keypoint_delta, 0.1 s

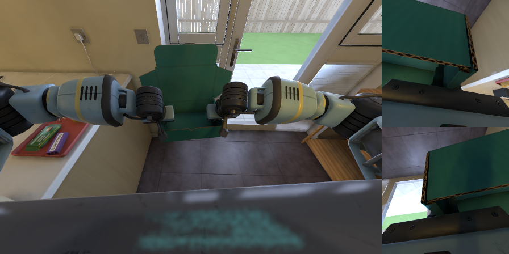R 108 397 393, -6 87 48, -99 -1 -11, 9. L -122 395 377, -6 86 50, -99 0 -11, 9. Base. Head -3 49. Camera 525, 0 75 66, 100 0 0

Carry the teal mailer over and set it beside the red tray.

R502500500495499500504499501 L498500500504500501496500500 B549501508
